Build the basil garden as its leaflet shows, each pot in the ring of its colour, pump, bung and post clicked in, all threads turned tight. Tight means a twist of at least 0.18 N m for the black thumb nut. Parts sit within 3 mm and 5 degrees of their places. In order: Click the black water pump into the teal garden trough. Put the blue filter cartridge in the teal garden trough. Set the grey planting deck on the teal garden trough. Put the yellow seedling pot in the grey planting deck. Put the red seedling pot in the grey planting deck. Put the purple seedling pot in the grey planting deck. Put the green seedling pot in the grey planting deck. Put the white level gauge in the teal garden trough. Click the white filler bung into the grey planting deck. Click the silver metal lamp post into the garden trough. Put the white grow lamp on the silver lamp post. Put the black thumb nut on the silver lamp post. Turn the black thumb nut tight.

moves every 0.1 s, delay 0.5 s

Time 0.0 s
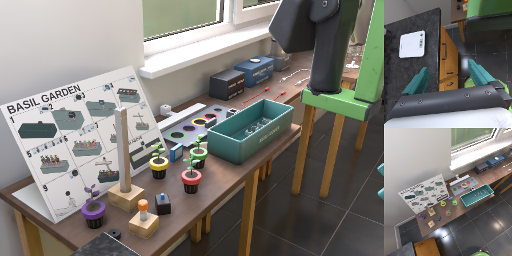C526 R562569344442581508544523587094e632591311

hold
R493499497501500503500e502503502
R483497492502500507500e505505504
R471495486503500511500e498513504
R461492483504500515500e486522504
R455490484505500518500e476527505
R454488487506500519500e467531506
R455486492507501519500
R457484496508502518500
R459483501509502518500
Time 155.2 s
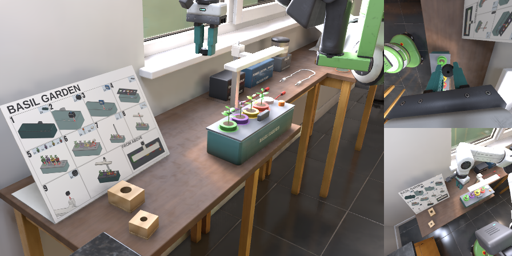C526 R514568505499600499409500541026e584532548

R528499547501489499500
R525503543501489500500e531504503
R521508535500490500500e528500500
R514514522500494500500e519500500
R506518511
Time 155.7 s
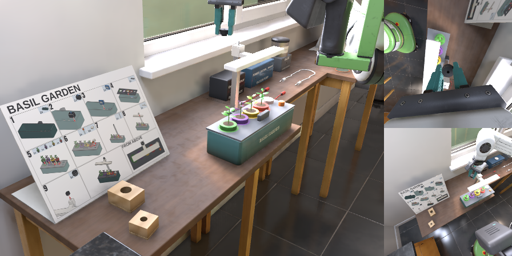C526 R527561528499600499403499524026e603529552

R501513503
hold
hold
hold
R500500500
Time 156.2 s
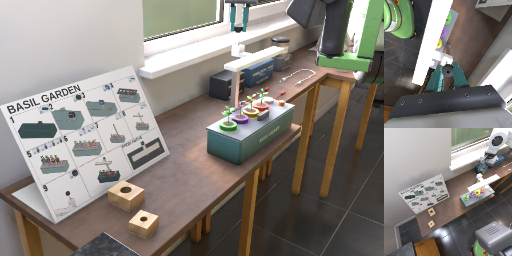C526 R539565548500600500400500507026e619530553

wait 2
R502504498
R503508497
R502509498
R500508499
R500508500
R500507500
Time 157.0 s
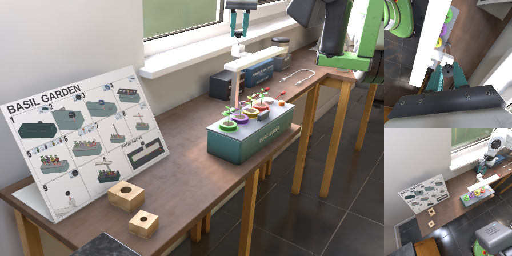C526 R540568548500600500400500507026e620531553

R501504500
hold
hold
R500500500500522500500
R500500500500545500500
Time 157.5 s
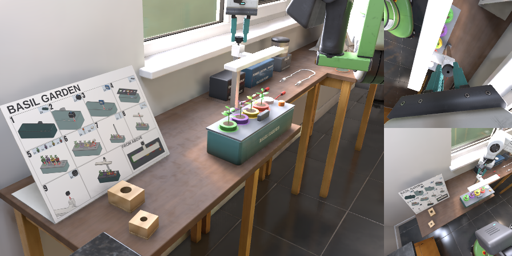C526 R540573548500600500400500507026e620534554

R500500500500554500500
R501500500500555500500
R501500499500555499500
R501500499500555499500
R501500499500555500500e502493497
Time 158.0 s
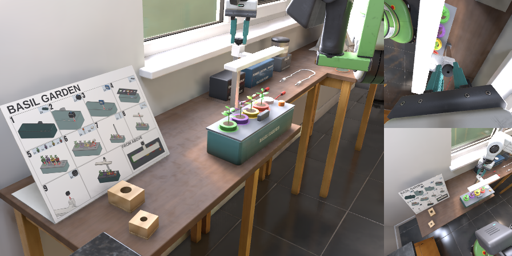C526 R540573548500600500407500538026e621532553

R501500499499555500500
R501500499499555500500e500503501
R501500499499551500512
R501500499499533499500e500501500
R501500498
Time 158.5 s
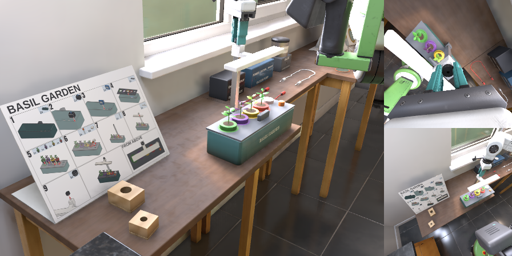C526 R540573548499600500482500598026e622525551

hold
R500499499500500500500
hold
hold
R501500501
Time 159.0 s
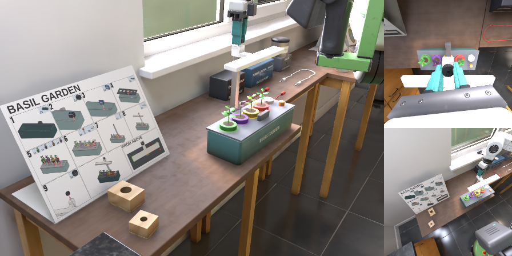C526 R540573548500600500549500587032e622525550

R501500501500496500500
R500500501500479500500
R499499500500460500500
R500500500500450500500
R501500500500448500500
R500500500500448500500
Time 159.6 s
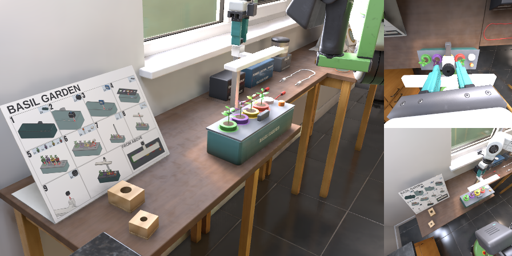C526 R540573548500600500548500588038e622525551

R500500500500448500500
R500500500500448500500
R500499499500448500500e500500500
R500500500500449500500
R500499500500449500500e499503501
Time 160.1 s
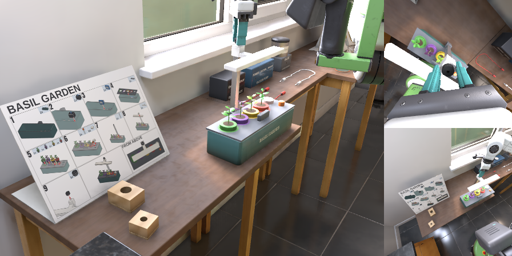C526 R540573548500600500465500594038e621532553

R500500500500448500500e501497499
R500499500500448500500e501496499
R501500500500448500500
R500500500500448500500e501499500
R500500500500448500500e501497499
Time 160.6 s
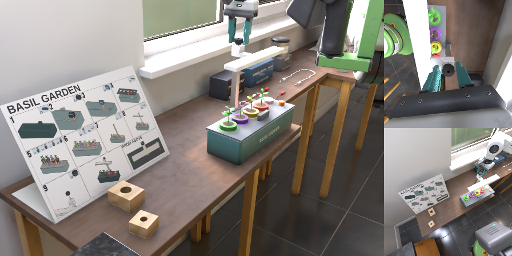C526 R540573548500600500404500527038e620535554

R500499500500452500500
R500500500500469500500
hold
hold
R500500500500500500477
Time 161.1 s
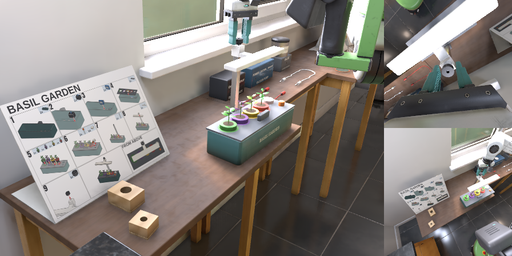C526 R540573548500600500422500437038e620534554

hold
hold
hold
hold
hold
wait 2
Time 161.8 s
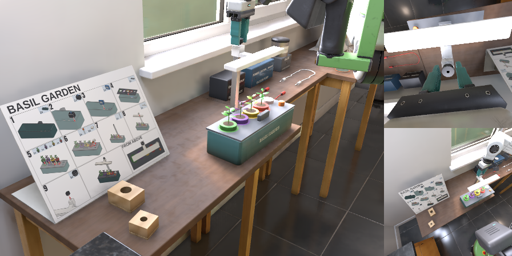C526 R540573548500600500442500418038e620536555

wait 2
R500500500500522500500
R500500500500544500500
R500500500500553500500
R500500500500554500500
R500500500500554500500e504484494
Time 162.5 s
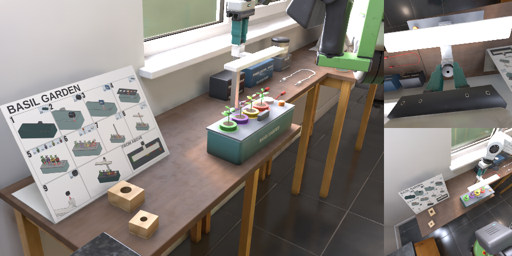C526 R540573548500600500442500418027e620536555

R500500500500554500500
R500500500500554500500
R500499500500554500500e502493497
R501499500500553500500e501497499
R500499500500553500500e501497499
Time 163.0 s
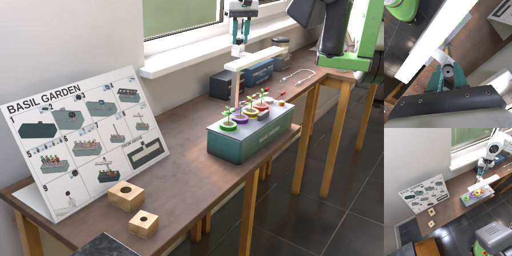C526 R540573548500600500401500485027e621531553

R500499499500554500500e500500500
R500499500500551500511
R500499500500532500500
R500499500500512500500
hold
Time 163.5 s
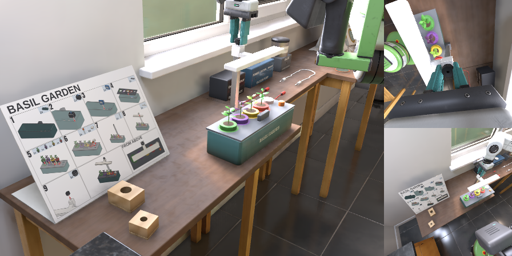C526 R540573548500600500440500580027e622525551

hold
hold
R501500499500496500500
R501500499500478500500
R500500500500459500500
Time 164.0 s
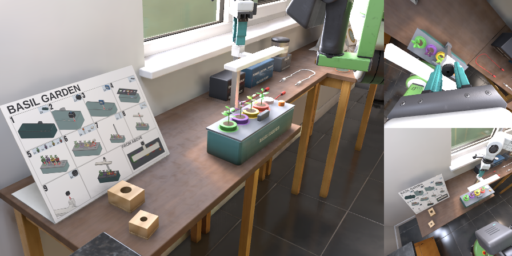C526 R540573548500600500484500599038e622524550

R500500500500449500500
R500500500500447500500
R500500500500446500500
R500500500500446500500
R500499500500447500500
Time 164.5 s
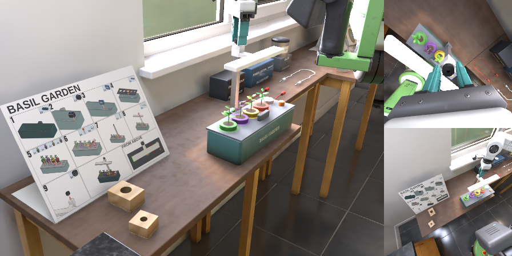C526 R540573548500600500455500589038e622527551

R500499500500447500500e499501500
R500500500500446500500e500498499
R501500500500446500500
R500500500500447500500e500499500
R500500500500447500500e500496499
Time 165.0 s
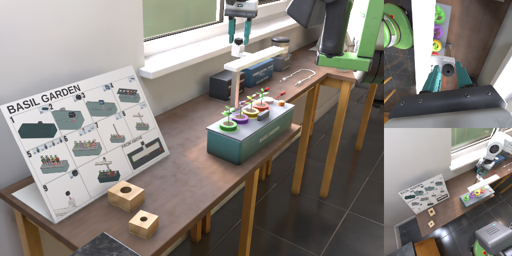C526 R540573548500600500401500513038e620535554

R500499499501446500500
R500500500500450500500
R500500500500468500500
hold
hold
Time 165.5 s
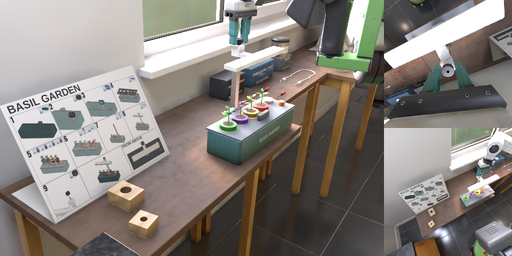C526 R540573548500600500434500425038e620534554

R501499500500500500477
hold
hold
hold
hold
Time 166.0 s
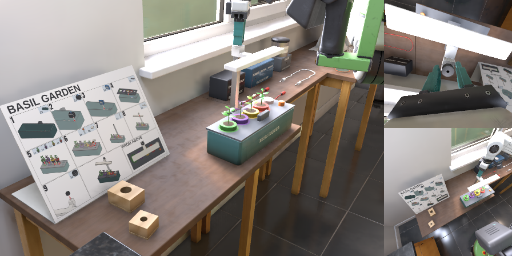C526 R540573548500600500477500403038e619537555

hold
hold
hold
R500500500500520500500
R500500500500541500500
R500500500500549500500
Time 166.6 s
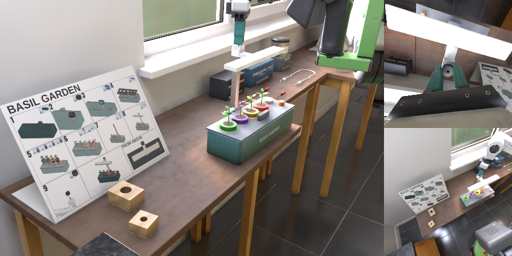C526 R540573548500600500477500403026e620537555

R500500500500549500500
R500500500500549500500
R500500500500550500500e503484494
R500500500500550500500
R500500500500549500500
R500500500500549500500
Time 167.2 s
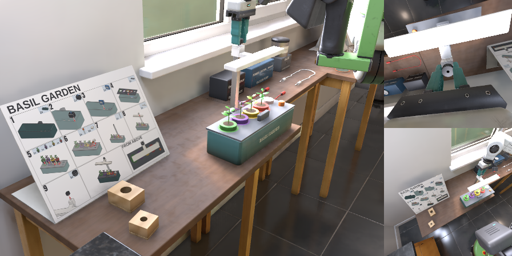C526 R540573548500600500423500436026e621533554

R500500500500550500500e501497499
R501500500499550500500
R500500500499549500500e500497499
R500500499500549500500e499502501
R500500499500546500512
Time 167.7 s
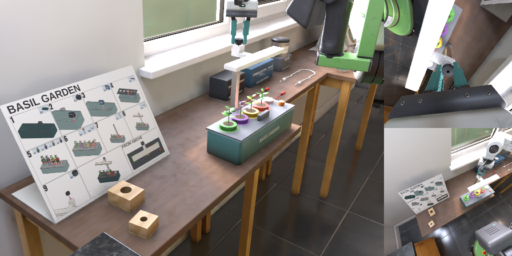C526 R540573548500600500402500521026e622525551

R500500500499530500500
hold
R500500500500502500500
R501499499500496500500
R501499500500477500500
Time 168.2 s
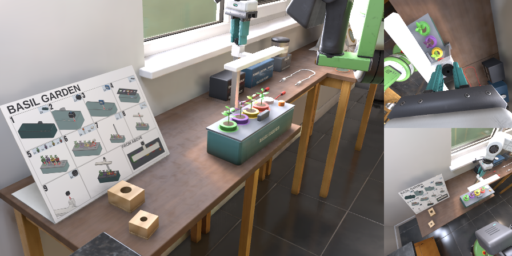C526 R540573548500600500455500589026e622525550

R500500500500457500500
R499500500500447500500
R500500500500445500500
R500499500500445500500
R500499500500445500500
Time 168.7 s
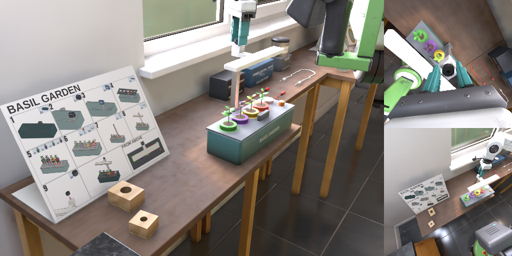C526 R540573548500600500452500588038e622525551

R500500500500445500500
R500500499500445500500e500501500
R500500500501445500500e501497499
R501499500501445500500
R500500500500445500500e499507502
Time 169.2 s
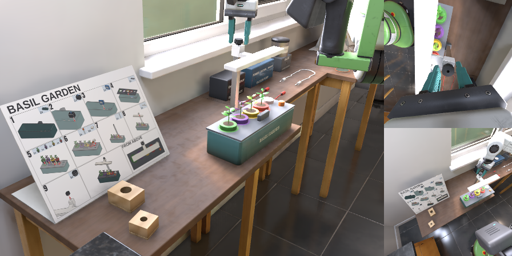C526 R540573548500600499400500508038e620534554

R500500500500448500500e501498499
R500499500500467500500
R501499500500488500500
R500500500500498500500
R500500500500500500477
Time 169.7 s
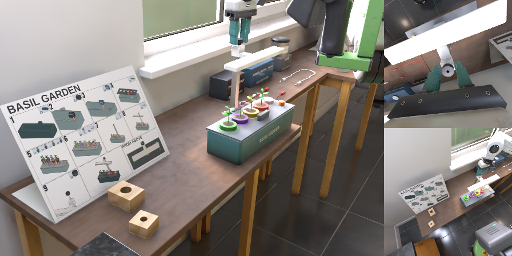C526 R540573548500600500440500420038e620536555

hold
hold
hold
hold
hold
hold
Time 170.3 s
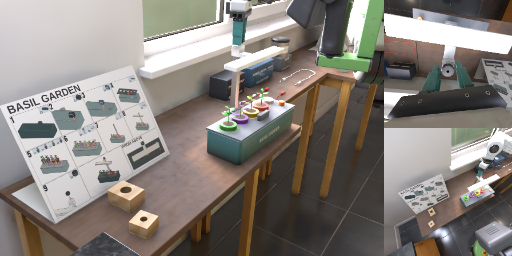C526 R540573548500600500466500406038e620535554

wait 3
R500499500500520500500
R500499500500540500500e503487496
R501499499500549500500
R501499499500550500500
R500499500500550500500
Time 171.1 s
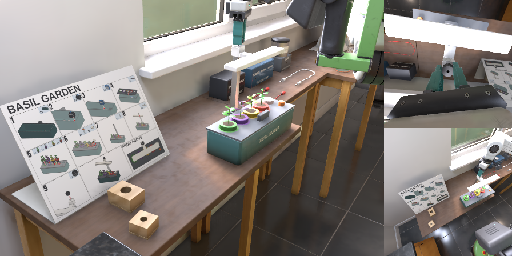C526 R540573548500600500466500406027e620535554

R500499500500550500500
R500499500500550500500
R500499499500550500500e501495498
R500499499500550500500
R500499500499549500500e501496498
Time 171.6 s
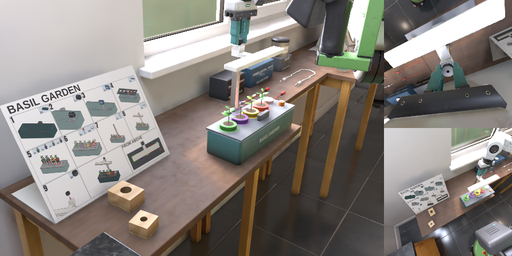C526 R540573548500600500411500454027e622529552

R500499500499549500500e500503501
R500499499500547500511
R500499499500530500500
hold
hold
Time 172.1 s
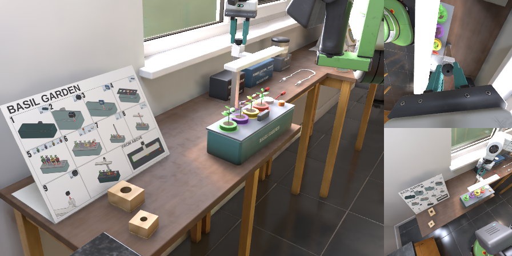C526 R540573548500600500409500542027e622525550

R500500500500500500500
hold
R501500500500497500500
R501500500500480500500
R500500500500462500500
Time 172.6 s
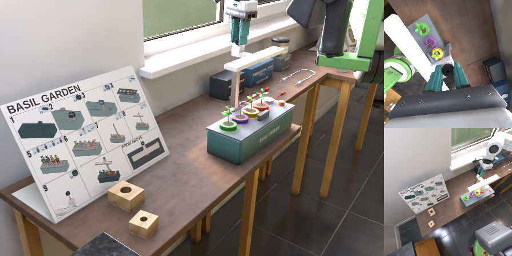C526 R540573548500600500443500582037e622524550

R499500500500453500500
R500499500500451500500
R501499500500451500500
R500500500500451500500
R500500499500451500500
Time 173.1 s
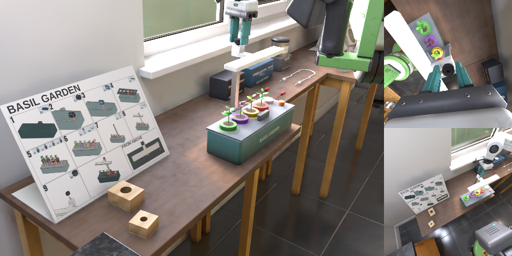C526 R540573548500600500428500570038e622527551

R500500500500451500500e497506502
R500499500500451500500e500496499
R500499500501452500500
R500500500501452500500
R500500500500454500500
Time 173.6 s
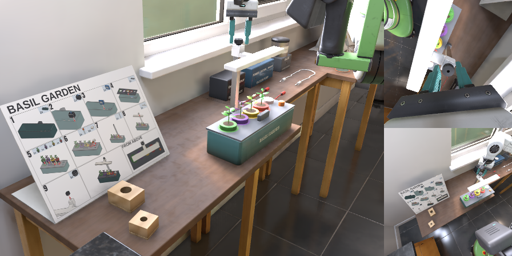C526 R540573548500600499401500488038e620534554

R501500500500471500500
R500500499500489500500
R500500500
R500499500500500500477
hold
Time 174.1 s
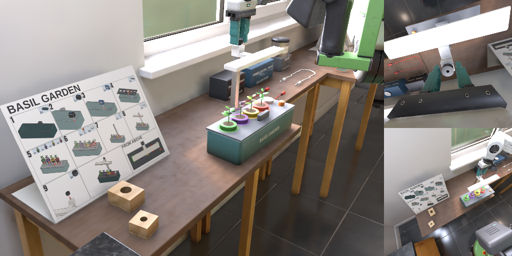C526 R540573548500600500440500420038e620535555

hold
hold
hold
hold
hold
hold
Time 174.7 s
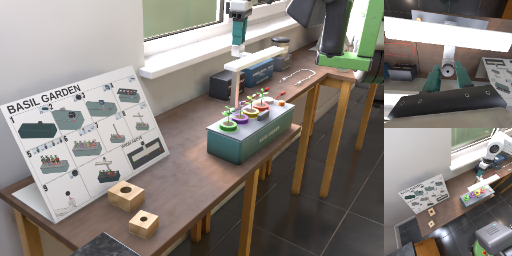C526 R540573548500600500463500407038e619537555

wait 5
R500500499
hold
hold
R500500499500520500500
R500500499500540500500
R500500499500549500500e504486495
R500500499500550500500
R501500499499550500500
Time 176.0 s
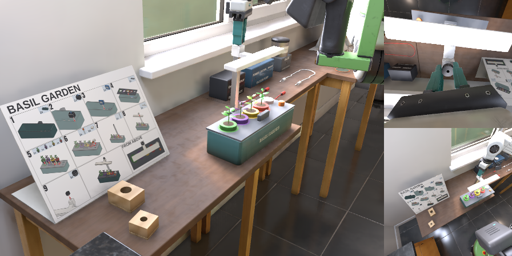C526 R540573548500600500463500407027e619537555

R500500499499550500500
R500500499500550500500
R500500499499549500500
R500500499499549500500
R500500499499550500500e501494498
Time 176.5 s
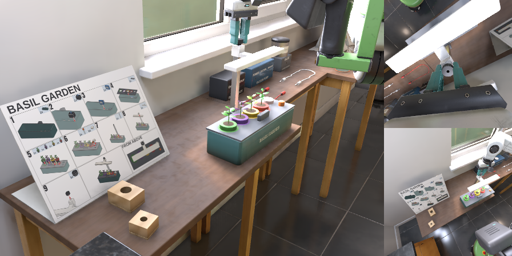C526 R540573548500600500410500456027e621532553

R501499499499550500500
R500499499499549500500e500500500
R500499499500549500500e499505502
R500499499499546500511
R500499499499530500500
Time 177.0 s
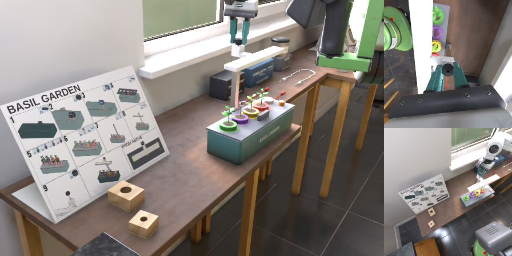C526 R540573548500600500415500552027e622525551

hold
hold
hold
R501500500500500500500
R501500500500496500500
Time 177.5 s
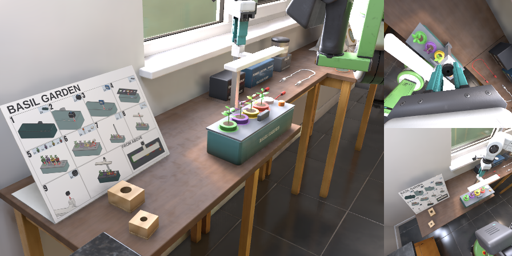C526 R540573548500600500477500597027e622524550

R500500500500477500500
R500500500500457500500
R500500500500447500500
R500500500500445500500
R500499500500444500500
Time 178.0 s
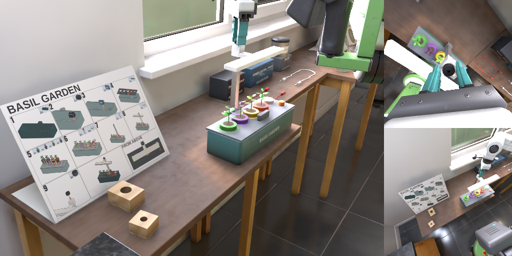C526 R540573548500600500476500597038e623524550

R500499500500444500500
R500500500500445500500
R500500500500445500500e500500500
R500500500501444500500e501497499
R501499500501444500500e500500500
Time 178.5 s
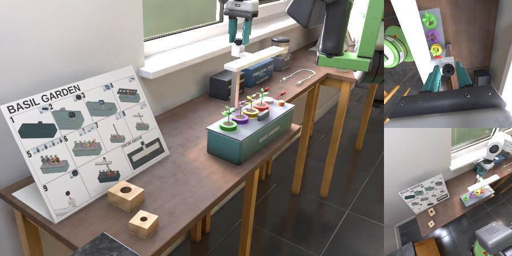C526 R540573548500600499409500541038e621532553

R500500500500444500500e501497499
R500500500500448500500
R500500500500467500500
hold
R501499500500498500500
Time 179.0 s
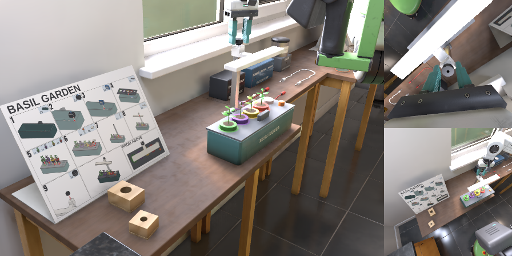C526 R540573548500600500417500444038e620535554

R500499499500500500477
hold
hold
hold
hold
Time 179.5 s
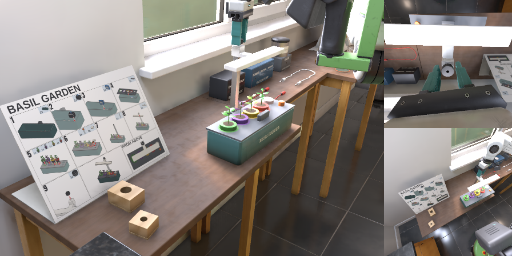C526 R540573548500600500454500411038e620535554

hold
hold
hold
R500500499500520500500
R500500499500540500500
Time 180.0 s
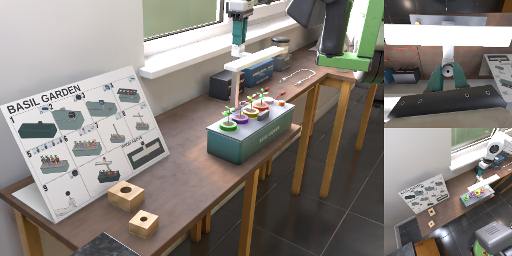C526 R540573548500600500454500411026e620535554

R500500499500549500500e504485495
R500500499500550500500
R500500499500550500500
R500500499500550500500
R500500499500550500500
R500500500500550500500e502492496
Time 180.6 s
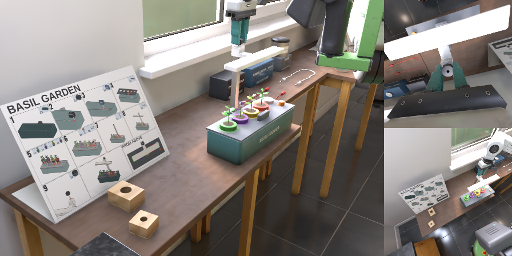C526 R540573548500600500419500441026e621532553

R500499500500550500500e501498499
R501499499499550500500
R501499499499550500500e500502501
R500499499500546500512
R500499499500529500500
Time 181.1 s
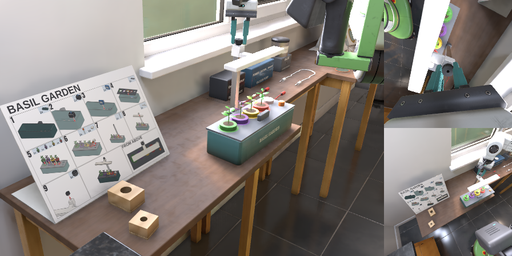C526 R540573548500600500404500528026e622525551

R501499499499511500500
R501499499499502500500
hold
R500500500
R500500500500496500500
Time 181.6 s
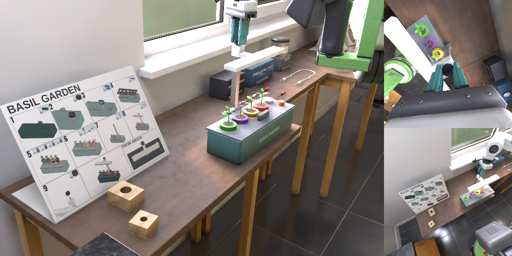C526 R540573548500600500453500588026e622524550

R500500500500481500500
R500500500500463500500
R500500500500454500500
R500500500500453500500
R500499500500453500500
